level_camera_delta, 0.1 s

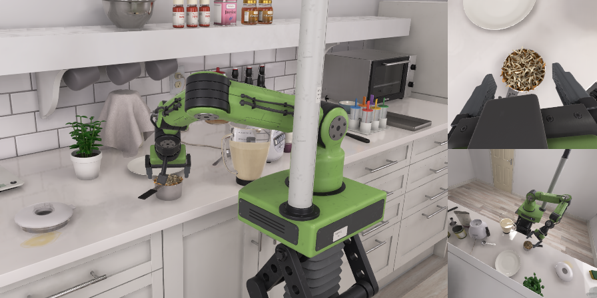R -152 511 1287, -8 75 65, 99 0 12, 94. Camera 596, 1 32 95, 100 -2 0

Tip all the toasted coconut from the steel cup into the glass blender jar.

R499512507
